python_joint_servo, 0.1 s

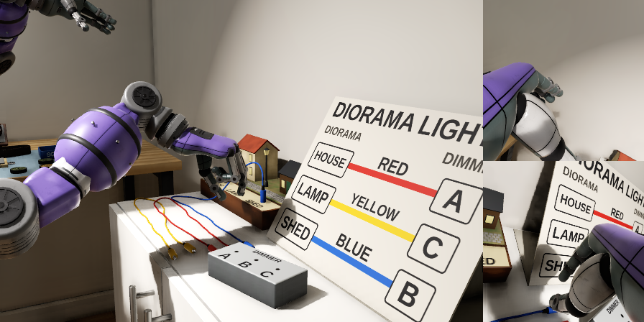R joints 61 40 -13 108 7 -88 55, 602 -372 901, 28 -9 -95, 73 -62 28, 10, tips 15 29 125, 15 65 125, 6 43 74, -10 40 66. L joints 121 50 -45 131 54 -101 119, 517 139 1211, 59 -54 -60, -74 -66 -13, 96, tips 15 12 123, 21 -106 124, 4 -106 125, -13 -107 122. Torso joints 355. Base. Camera 163 -1159 1159, 49 84 -22, 86 -51 0
right.servo_j([1.058, 0.698, -0.231, 1.880, 0.125, -1.540, 0.952])
right.gripper.move(0.010)
right.move_thumb(0.015, 0.029, 0.125)
right.move_index(0.015, 0.065, 0.125)
right.move_middle(0.006, 0.043, 0.074)
right.move_ring(-0.010, 0.040, 0.066)
left.servo_j([2.114, 0.873, -0.793, 2.278, 0.936, -1.756, 2.074])
left.gripper.move(0.096)
left.move_thumb(0.015, 0.012, 0.123)
left.move_index(0.021, -0.106, 0.124)
left.move_middle(0.004, -0.106, 0.125)
left.move_ring(-0.013, -0.107, 0.122)
torso.move(0.355)
base.move(0.000, 0.000, 0.000)

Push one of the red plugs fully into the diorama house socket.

right.servo_j([1.062, 0.757, -0.267, 1.888, 0.168, -1.541, 0.833])
right.move_index(0.015, 0.064, 0.125)
